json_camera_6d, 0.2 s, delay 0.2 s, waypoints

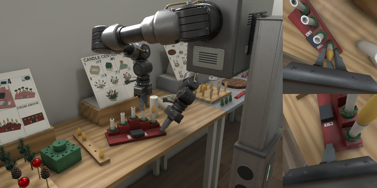R 111 182 1253, -57 82 9, -33 -33 88, 0. L 11 67 1251, 2 93 36, 49 -32 81, 29. Base. Camera 1432, -2 -93 -36
{"right": {"position": [0.111, 0.182, 1.253], "rotation": [-0.751, -0.475, -0.458, -0.331, -0.330, 0.884], "gripper": 0.000}, "left": {"position": [0.011, 0.067, 1.251], "rotation": [-0.873, -0.162, 0.460, 0.488, -0.321, 0.812], "gripper": 0.029}, "base": [0.000, 0.000, 0.000]}

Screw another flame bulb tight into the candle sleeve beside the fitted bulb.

{"right": {"position": [0.112, 0.185, 1.255], "rotation": [-0.755, -0.468, -0.459, -0.332, -0.330, 0.884], "gripper": 0.000}, "left": {"position": [0.010, 0.067, 1.251], "rotation": [-0.876, 0.185, -0.445, -0.482, -0.308, 0.820], "gripper": 0.029}, "base": [0.000, 0.000, 0.000]}
